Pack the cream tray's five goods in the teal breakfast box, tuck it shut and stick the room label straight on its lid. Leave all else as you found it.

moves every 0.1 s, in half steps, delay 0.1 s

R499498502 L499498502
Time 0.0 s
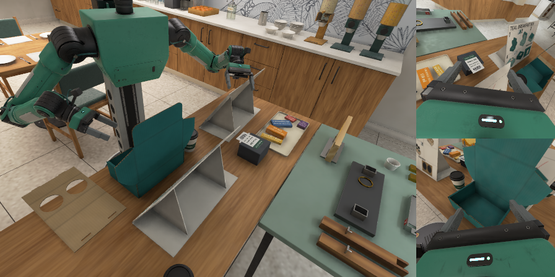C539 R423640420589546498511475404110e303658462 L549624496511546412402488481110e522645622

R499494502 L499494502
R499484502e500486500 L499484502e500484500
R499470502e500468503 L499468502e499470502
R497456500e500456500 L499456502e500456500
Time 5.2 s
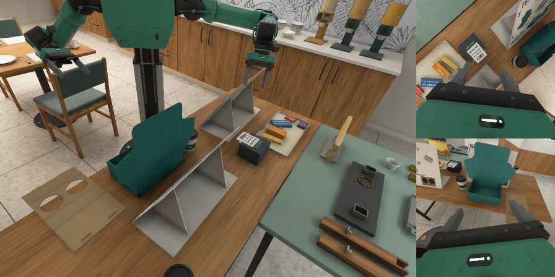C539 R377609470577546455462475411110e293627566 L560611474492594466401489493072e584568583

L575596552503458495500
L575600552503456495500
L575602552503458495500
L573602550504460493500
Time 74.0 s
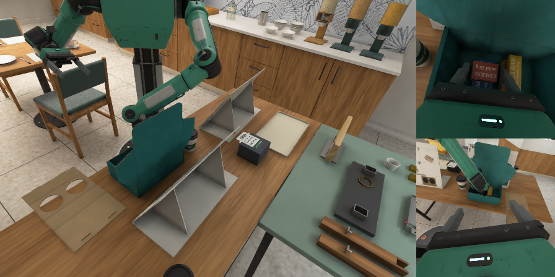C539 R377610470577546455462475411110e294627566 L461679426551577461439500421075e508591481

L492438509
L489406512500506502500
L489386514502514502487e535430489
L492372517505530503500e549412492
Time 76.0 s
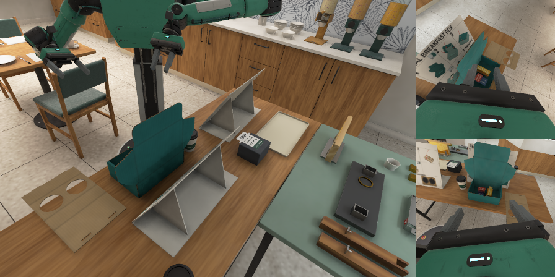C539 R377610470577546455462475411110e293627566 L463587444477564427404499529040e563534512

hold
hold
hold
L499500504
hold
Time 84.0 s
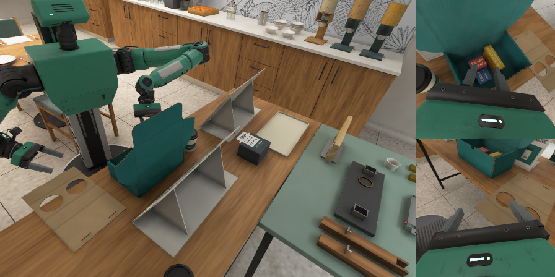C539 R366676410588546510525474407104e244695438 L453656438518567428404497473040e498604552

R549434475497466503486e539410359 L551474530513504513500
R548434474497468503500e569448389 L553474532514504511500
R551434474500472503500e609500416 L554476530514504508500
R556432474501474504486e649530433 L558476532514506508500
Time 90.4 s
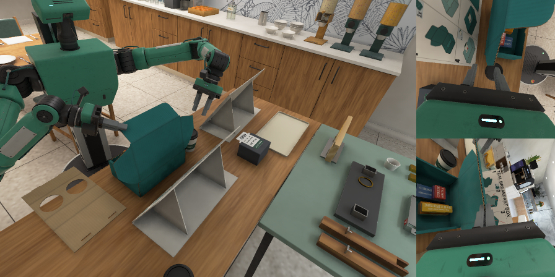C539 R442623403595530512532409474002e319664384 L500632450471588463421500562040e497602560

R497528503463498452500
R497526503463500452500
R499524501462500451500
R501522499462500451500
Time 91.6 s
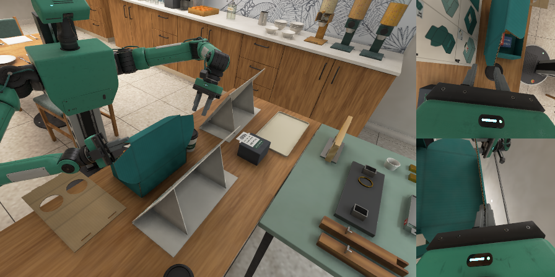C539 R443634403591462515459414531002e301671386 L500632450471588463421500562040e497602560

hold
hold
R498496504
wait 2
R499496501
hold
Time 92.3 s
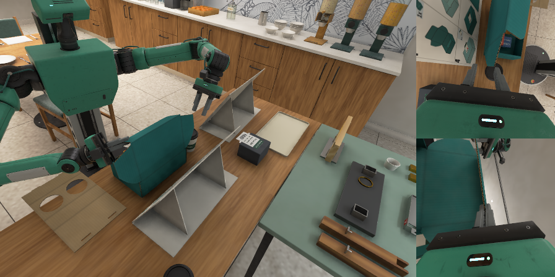C539 R443634403591462515459414531002e301671386 L500632450471588463421500562040e497602560

R499492501504502504510
R501486501514502517506
R503482503523500533507e534576545
R503480500531498545500e551566542
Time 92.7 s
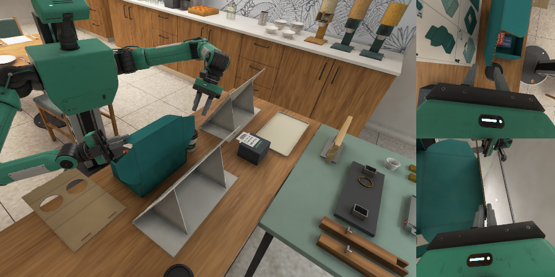C539 R443632403594470513467409525006e302675388 L500632450471588463421500562040e497602560

R503478494538500549517e558526520
R500474492540502551500
R499472490538502552508
R496470490538500552500
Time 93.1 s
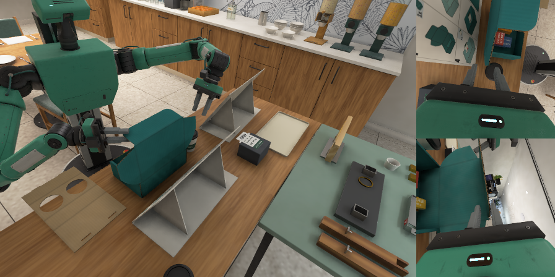C539 R444627402600502509502400498031e313682393 L501632450471588463421500562040e497602560

R482466490537500548504
R461462488531500542500
R452466487523496533500
R456478489516486523500
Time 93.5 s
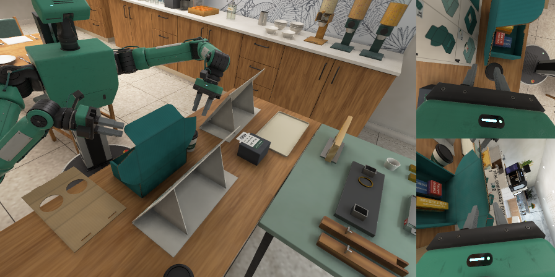C539 R439620399594531513534410474035e318666384 L501632450471588463421500562040e497602560

R464494482516476520500
R468506469522464526500
R471514455527462535503
R476518446531470542500
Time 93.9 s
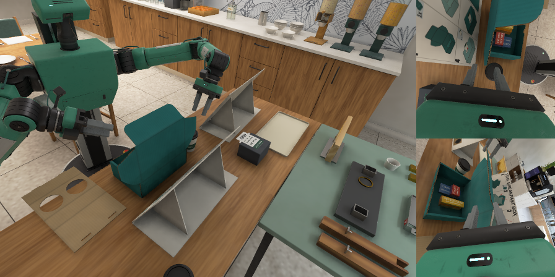C539 R432620394582544537555422471035e317658381 L500632450471588463421500562040e497602560

R480522439530484549500
R488524435528500553500
R499526438521516554500
R510528446514528556500
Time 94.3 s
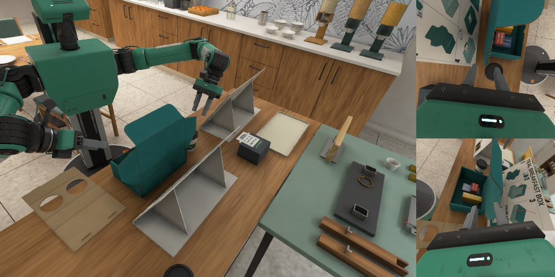C539 R429625381560559554580454462038e324647379 L500632450471588463421500562040e497602560

R522534457506532555500
R536540468496532554500
R544542480486524549500
R543538490483514541500
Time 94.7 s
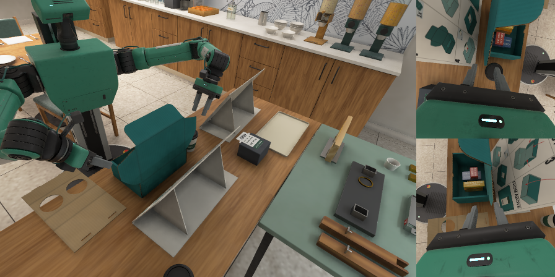C539 R435633372543579545581488443038e334635380 L500632450471588463421500562040e497602560

R530526497484508526500
R513512499
hold
R496500501500500500500
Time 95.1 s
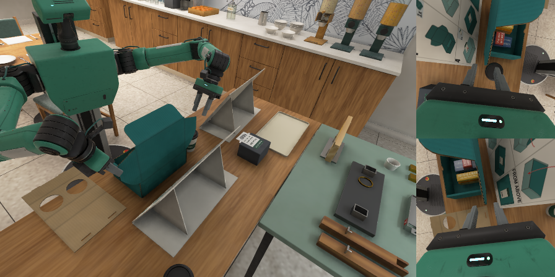C539 R440637371531588536580497440038e344628383 L501632450471588463421500562040e497602560

hold
hold
R499498501
R498506507499500499500 L493510498497500497500
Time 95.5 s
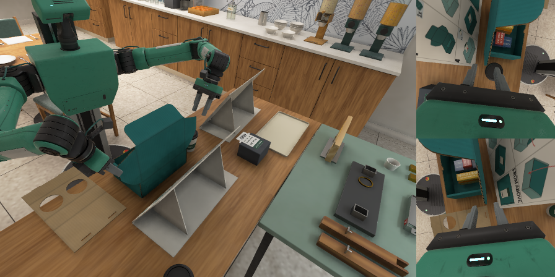C539 R440637371531588536580497440038e344628383 L501632450471588463421500562040e497602560

R500520514496502496500 L489532494496498493500
R502536520497502494496 L486552491495498491496
R507544521497502494500 L483560485493498493500
R512544522497502497496 L482558481496498496496
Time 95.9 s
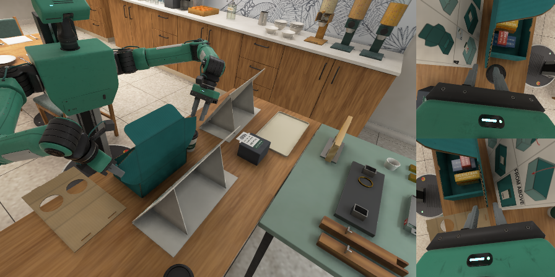C539 R441643374533588534579494439034e342632382 L499640448475588460421506561036e498604562

R512536519e511528506 L484550480
R508526512500500500496 L488534484499500499496e502506484
R503516506 L492518491
R498504504501500499496 L494504497500500500496
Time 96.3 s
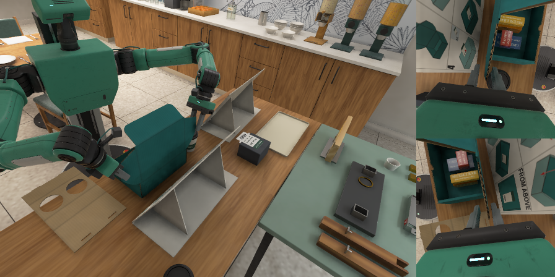C539 R444650377534588533579493439026e342638383 L496650444477588459421508561028e498608560

hold
R499498501500500500496 L499498501500500500496
hold
R499498501500500500496 L499498501500500500496
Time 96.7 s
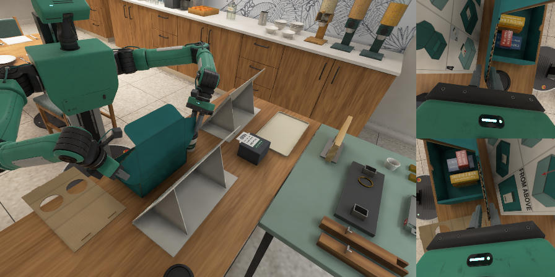C539 R444651378534588533579493439018e342639383 L496651444477588459421507561020e498607560

L497496500
R497498500500500500496 L497496500500500500496
hold
R497498500500500500497 L497498500500500500497
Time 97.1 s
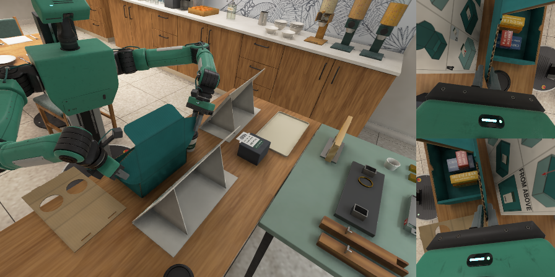C539 R444651377534588533579493439010e342638383 L496650444477588459421507561012e498607560

hold
R496498501500500500497 L497498500500500500497
hold
hold
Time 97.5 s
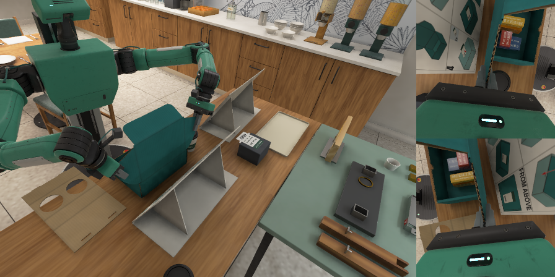C539 R444651377534588533579493439003e342638383 L496650444476588459421507561003e498608560

R499498501 L497498503499500499497
hold
R499498501500500500506
R496498501 L497498500500498500506
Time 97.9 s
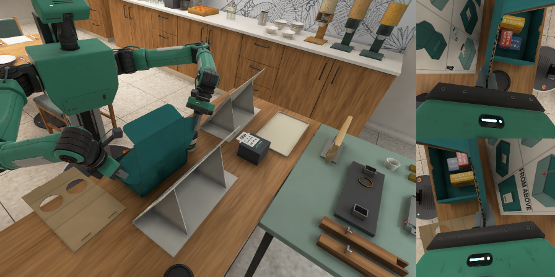C539 R444651377534588533579493439002e342638383 L496650444477588458421508561002e498608560

R491498505501512499500 L493498504500486500500
R487498512501528499500 L486498508499470501500
R484500518503542497500 L477498511496456501500
R481500521503552497500 L474498511497448503500
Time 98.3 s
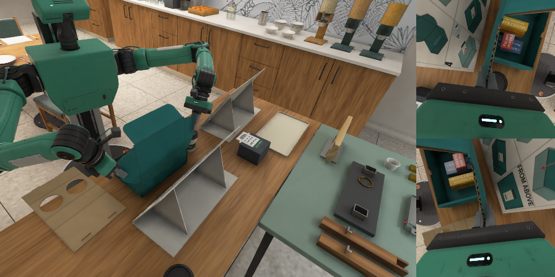C539 R442651379539588529569493428003e339640382 L494651445483587455413508548002e498607563

R482500525503556497500 L470498509497446503500
R485500525503556497500 L469498505497444503500e494476508
R489500527504554499500 L469500502497444503500e494472497
R491500528504554499500 L469498499497444503500e495470483
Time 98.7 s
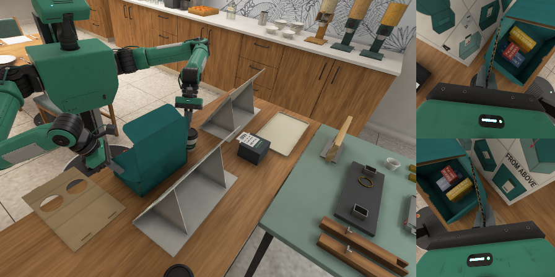C539 R439651383549586512535493407003e329645380 L489651447501586449401507510002e497604568

R494500531503556497500 L469500496497444503500
R496500531503556497500 L468500495496444501500
R498502532503554494500e511516506 L468500492494446500500
R499504531500552492500 L466502491493446498500
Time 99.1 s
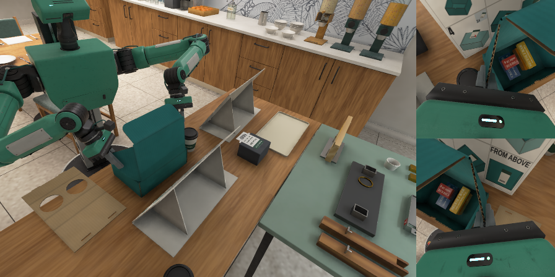C539 R438652389553585493494495400003e326646379 L483651447521585451405505468002e496599565

R501506533500552489500 L468504489489446497500
R502506534499552484500 L466506488487446495500
R503508533499552482500 L468506486485448493500e489480422
R505512531496548479500 L468510486482452490500e486482419
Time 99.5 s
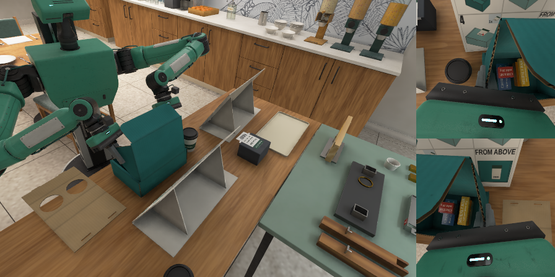C539 R438653395553580471456497410003e330649381 L477653445542580457426503433003e495594553

R499520528489536471500 L472518494476464481500e490496429
R491528525483520464500 L473526501471480472500e493514438
R487530518480506467500 L477528505474492470500e498520452
R488526514482500473500 L481524507479498473500e498524458
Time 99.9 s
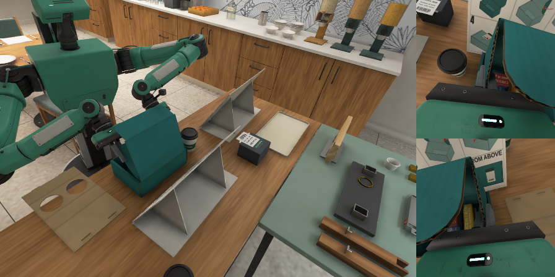C539 R438657400560563450435501424003e331656383 L472657444563563455444498417003e493593539

R493516510489498483500 L489516503489500483500e499514473
L494506500497502494500
hold
R501502504
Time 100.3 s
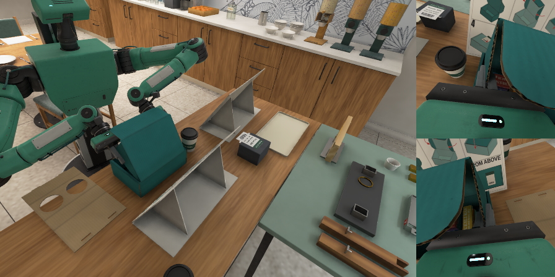C539 R436660401566552446435502424003e326662384 L471660445569553451444497417003e493596533

L497500500503502500529
hold
hold
hold
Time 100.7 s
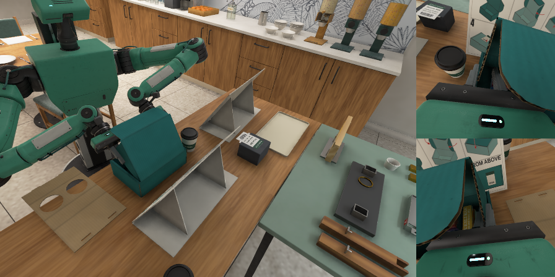C539 R436660401566552446435503424003e326662384 L471660445569553451443497418032e493596533

L497498503
L480494514
L461488529
L447484537500500503500e493488490
L438482539501500507515e495484491
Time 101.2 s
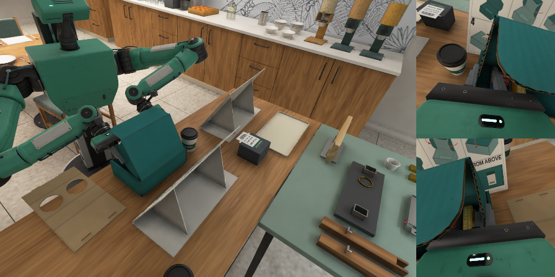C539 R437660401567552447436503423003e326662384 L467659447569553451443498418032e492595533

L436464528504504524500e497478517
L433442514506510541522e502474548
L435414507510518548500e504472571
L438396504513526548518e502472578
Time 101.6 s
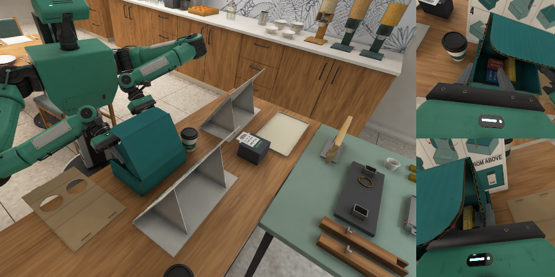C539 R436660401567552447436503423003e326662384 L454652453558565450441490420066e492590536

L449388502513536543500e502482578
L462386500509546536515e505498575
L479400498506554527500
L495418491504560521500
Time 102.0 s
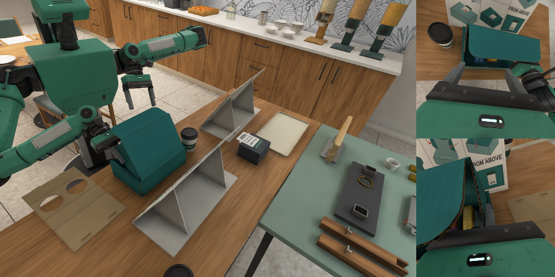C539 R436660401567552447436503423003e326662384 L443630454523582447428477434099e492586552

L508442482501562518500
L516460476498560516500
L521476469498560516500
L525488465500560514500
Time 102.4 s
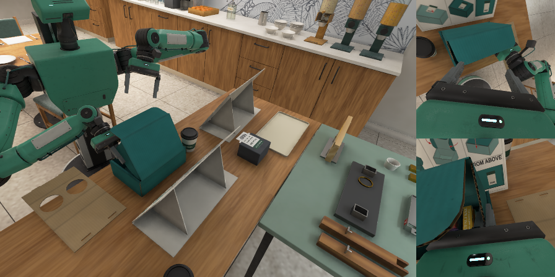C539 R437660401567552447436503423003e325662384 L443617451488584447411467469099e495594558

L528502460502560514500
L529512455504560513500
L531520451508562512500
L534526449510560510500e490524399
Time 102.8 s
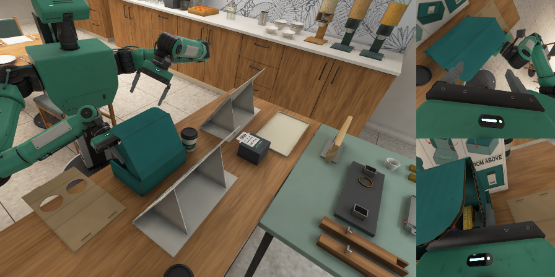C539 R437660401567552447436503423003e326662384 L450617442457581460410457509099e497603548

L534532446510560507500
L537534446513558505500
L531532451513550502500
L525524462508538500500
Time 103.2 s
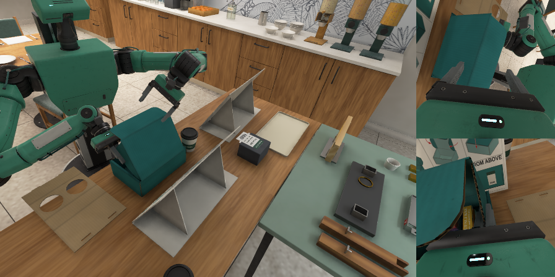C539 R437660401566552447436503423003e326662384 L458623431441580490425449542099e493608525

L513514479504522499500
hold
hold
hold
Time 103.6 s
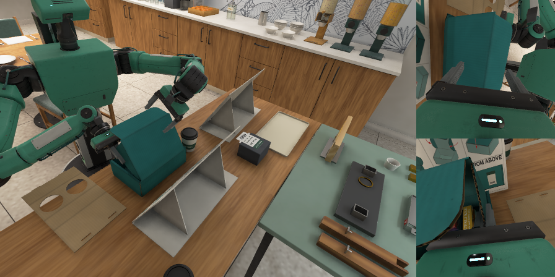C539 R436660401567552447436503423003e326662384 L461627425439579505434447553099e488608513

hold
R499500501500500503490 L486516511499496499500
L471534519497494497495
L470544523
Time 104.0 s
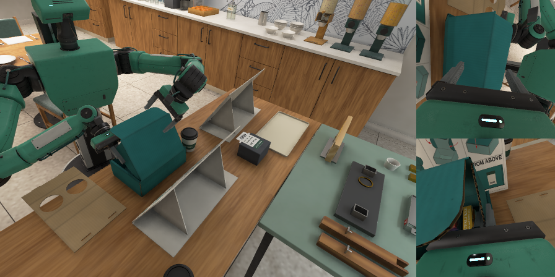C539 R436660401567552447436503423003e326662384 L460628426440580503433448553099e489609514

R499502501500500500530 L473544521499500499487
L483534514497500494500
L488522508493500490480
L494512506489500486500
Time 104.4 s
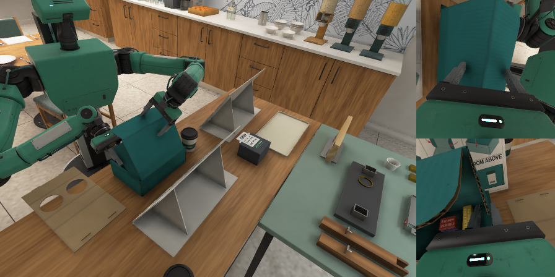C539 R436661401567553447436503423032e325662384 L455637430442582501431450552086e492613520

R496496504 L497510503485500481493
R480492516 L500510500484500480500
R458486531 L501508499485500478492
R441484542 L501508499484500477500
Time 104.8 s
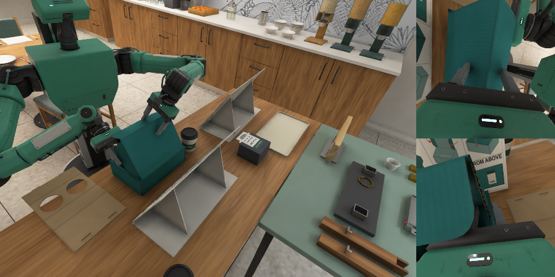C539 R435660403567553447436503423032e325662384 L455639430453588493426465557073e494612524

R434484541 L501508499484500477490e504486518
R430488511 L503510497484500477492
R431492477 L504508496485500478493
R437496460 L504508496485500478492
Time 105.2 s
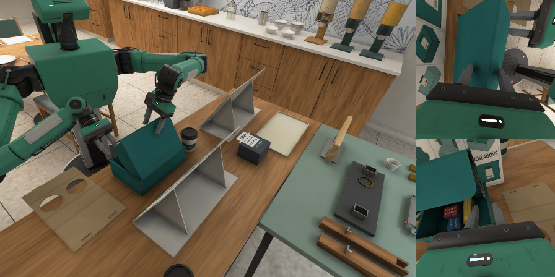C539 R422657409567552447437503423032e319662383 L455641430467593482421484560057e495610528

R447496465e425484491 L506506494482500478490
R468496478 L507506496482500478492
L507506496485500481500
L504502499492500488497
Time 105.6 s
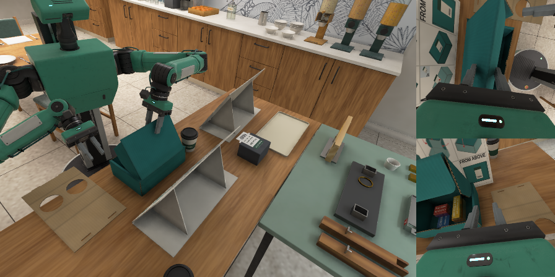C539 R411656402567553447436503423032e304660381 L456642428481594471420503561042e495609531

hold
hold
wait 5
R500500500
hold
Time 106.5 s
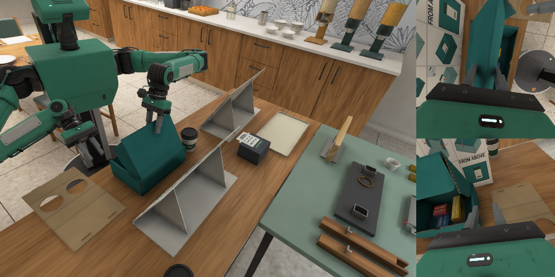C539 R411656402567553447436503423032e304660381 L457642428486594468421509560040e496608532

hold
hold
L491512508492500488500
L481524515484500477500
L473532521478500471500
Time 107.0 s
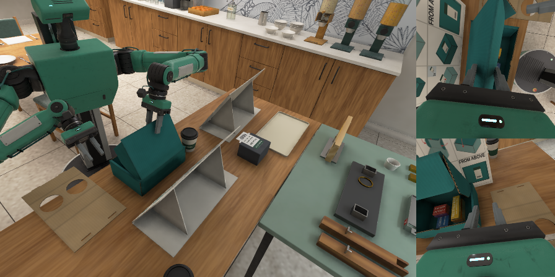C539 R411657402566553447436503423032e304660381 L456643428489593465421513560040e496608533

L473536521477498470500
L476538518478500468500
L477540516478500468500
L480542516475500468500e500512497
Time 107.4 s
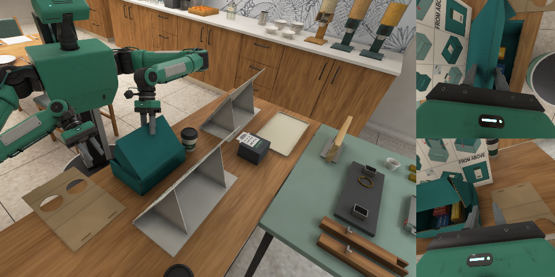C539 R411656402566553447436503423032e304660381 L451650432509586450427540556040e497609537

L483544514475500468500e502518493
L486544511477500470500e502526487
L487544510481500474506
L488530508495500491500
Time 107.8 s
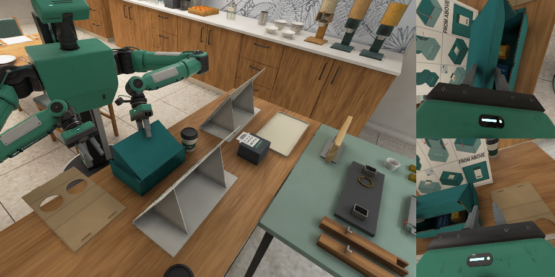C539 R411657402566553447436503423032e304660381 L447659435528571436439565546041e497612536

L488518508510500513511
L491506508521498527500
L490502510526498533505
L490500510527500535500
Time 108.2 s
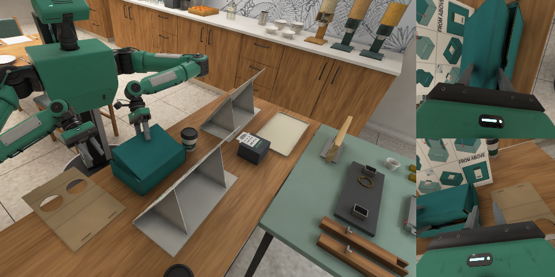C539 R411656402566553447436503423032e304660381 L445663436525574438437561548054e497614536

L488498508526500536505
L488498508526500536500e501496504
L491498508526498536500
L491500508525498535500
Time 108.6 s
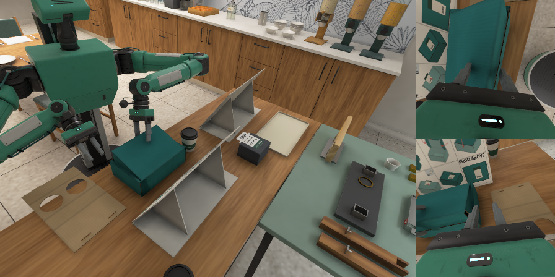C539 R411656402566553447436503423032e304660381 L443663438504589454425533557066e497613537

L491504508527498535504
L494506506527500535500
L496512504525500535500
L496518504522500532500
